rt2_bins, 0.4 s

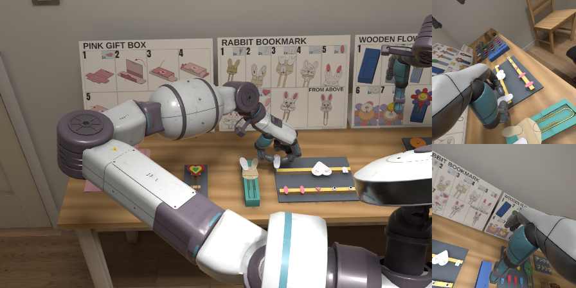R 705 -51 293, 0 0 -100, 100 0 0, 119, tips 21 -14 152, 30 130 154, 6 130 155. L 636 233 53, 1 0 -100, -16 99 -1, 6, tips 24 -38 133, 27 -75 136, 9 -55 81. Base. Camera -373 231 1049, 72 13 -68, 17 -99 -1

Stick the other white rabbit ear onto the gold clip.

0 128 128 128 128 128 128 0 128 128 128 128 128 128 128 128 128 131 163 124 129 129 104 255 128 128 128 128 128 128 128 128 128 128 128 128
